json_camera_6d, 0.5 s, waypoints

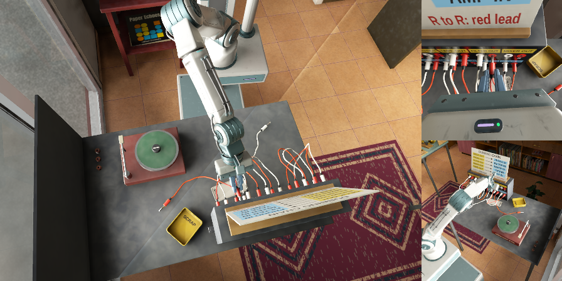R 89 156 888, 16 82 55, -94 29 -16, 11. Camera 1020, 5 -38 -93
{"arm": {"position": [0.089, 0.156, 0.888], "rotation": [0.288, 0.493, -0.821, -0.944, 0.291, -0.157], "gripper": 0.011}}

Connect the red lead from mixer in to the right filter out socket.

{"arm": {"position": [0.091, 0.166, 0.885], "rotation": [0.290, 0.488, -0.823, -0.942, 0.295, -0.157], "gripper": 0.000}}
